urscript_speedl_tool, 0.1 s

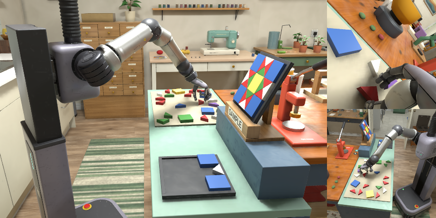R 188 432 1275, 0 100 0, 100 0 -8, 35, tips 13 16 105, 20 63 106, 5 63 105, -8 34 55. Base. Camera 1269, 0 36 93, 100 0 0

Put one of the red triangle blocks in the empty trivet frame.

speedl(in_tool([0.000, 0.008, 0.048, 0.00, 0.00, 0.00]), a=5)
rq_move(174)
set_thumb([0.001, 0.029, 0.000])
set_index([0.000, -0.030, 0.000])
set_middle([0.000, -0.025, 0.000])
set_ring([0.000, 0.000, 0.000])
set_base([0.000, 0.000, 0.00])
